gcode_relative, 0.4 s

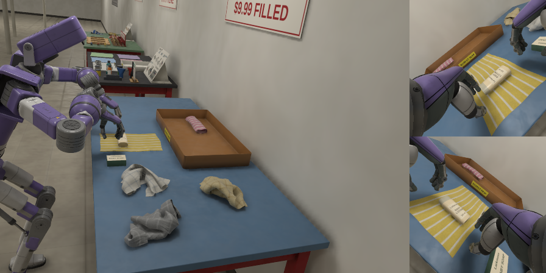R 432 -107 86, -2 5 -100, 98 20 -1, 39, tips 15 20 124, 21 74 126, 4 74 125, -13 74 122. L 438 83 86, -2 -5 -100, -97 24 0, 38, tips 15 -21 124, 21 -74 125, 4 -74 125, -13 -74 122. Base. Camera 329 -1541 694, 34 86 -37, 94 -32 12

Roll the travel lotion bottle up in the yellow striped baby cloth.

T1 G91 G1 X-9.8 Y25.0 Z-42.6 A-0.1 B-0.1 C0.5 S39.0
T2 G91 G1 X-12.6 Y4.9 Z-41.9 A0.0 B0.0 C0.0 S38.1
T2 M100 (index) 0.0 1.2 -0.2
